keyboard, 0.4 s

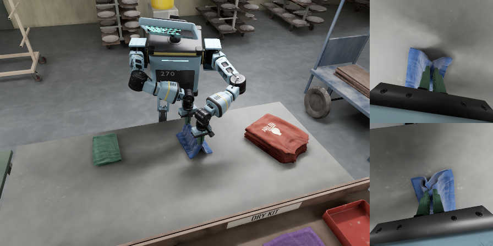R 46 1093 1248, 2 100 0, 91 -2 41, 9. L 121 1094 1069, 0 100 0, -92 0 -40, 8. Base. Camera 2004, 2 66 75, 100 -3 0

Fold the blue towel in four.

R> a4 r39 s2 q2 x4 L> d1 r38 q1 x2
